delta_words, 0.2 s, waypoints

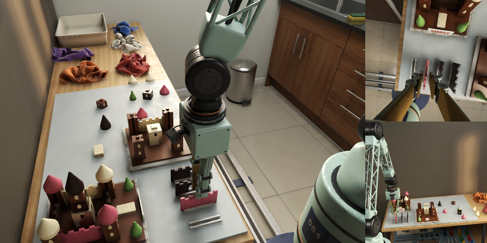R 47 580 489, 0 100 0, -28 0 96, 20. Base. Camera 1454, 0 60 80, 100 0 0

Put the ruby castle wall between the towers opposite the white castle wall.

R right 0 tipaway 0 B500500500
